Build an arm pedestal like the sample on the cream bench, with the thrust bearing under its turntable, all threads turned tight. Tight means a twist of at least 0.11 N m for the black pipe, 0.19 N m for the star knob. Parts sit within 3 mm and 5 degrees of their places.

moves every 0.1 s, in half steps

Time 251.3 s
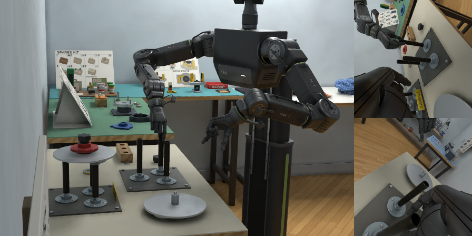C512 R487622728500600500521500402013t507521605i519556606m505537559r492535552l482534547e465559820 L532610661454582466560500420061t513511603i513411604m505463563r492466556l482467550e630588686

Rt488507499i511494499
Rt496508499i504493499
Rt504509499i497491498
Rt508510499i493489498
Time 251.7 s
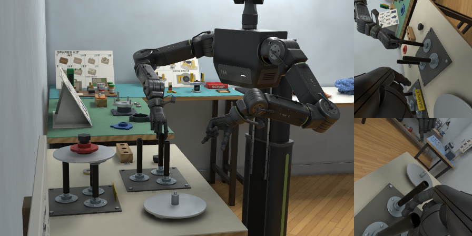C512 R487622728500600500521500402001t501529604i525547605m505537559r492535552l482534547e465559820 L532610661454582466560500420061t513511603i513411604m505463563r492466556l482467550e630588686

Rt509506500
Ri495493498
Rt509506499
Rt510507498i495493496
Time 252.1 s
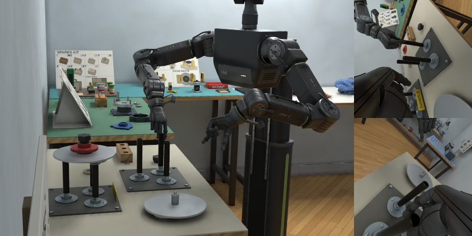C512 R487622727500600500521500402003t503527604i523548606m505537559r492535552l482534547e465559820 L532610661454582466560500420061t513511603i513411604m505463563r492466556l482467550e630588686

Rt510507497i494493496
Rt511508497
Rt510509497i495491497
Rt509510497i496490497
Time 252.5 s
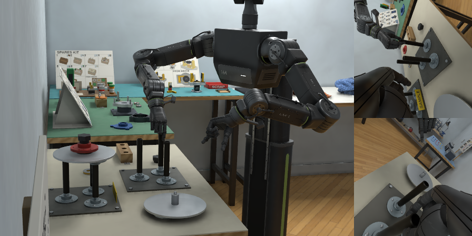C512 R487622727500600500521500402008t510524604i516552606m505537559r492535552l482534547e465559820 L532610660454582466560500420061t513511603i513411604m505463563r492466556l482467550e630588686

hold
Rt504500500i498500500
Rt502497500i499502500
Rt502496500i499504500
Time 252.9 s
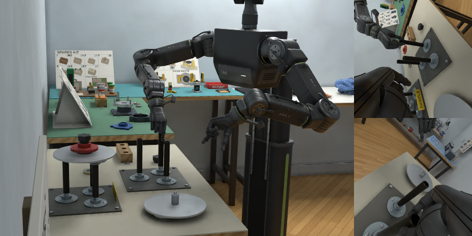C512 R487622727500600500521500402011t515522604i513555606m505537559r492535552l482534547e465559820 L532610660454582466560500420061t513511603i513411604m505463563r492466556l482467550e630588686

Rt498497499i501503499
Rt492499499i507501499
Rt486503500i512497500
Rt486506500i512494500
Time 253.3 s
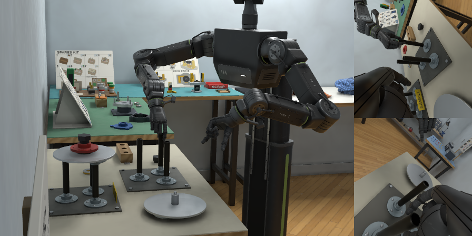C512 R487622728500600500521500402012t505522604i523555606m505537559r492535552l482534547e465559820 L532610661454582466560500420061t513511603i513411604m505463563r492466556l482467550e630588686

R501500502t492507500i506493500
Rt501509500i499491499
Rt507510499i494489497
Rt509510499i494490497
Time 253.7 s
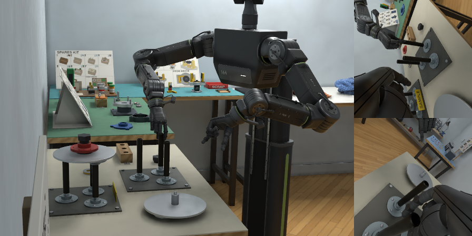C512 R487622727500600500521500402000t502529604i524547606m505537559r492535552l482534547e465559820 L532610661454582466560500420061t513511603i513411604m505463563r492466556l482467550e630588686

Rt509506500i495493498
Rt509505499
Rt510506499i495493497
Rt510507498i495492496
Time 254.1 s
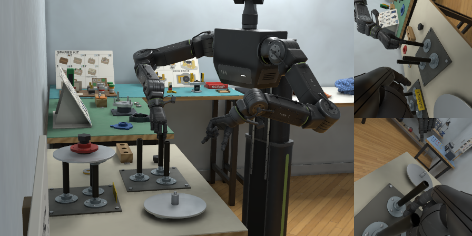C512 R487622727500600500521500402004t504527605i522550606m505537559r492535552l482534547e465559820 L532610661454582466560500420061t513511603i513411604m505463563r492466556l482467550e630588686

Rt510507497i494492496
Rt511508497i495491496
Ri495490497
Rt509511497
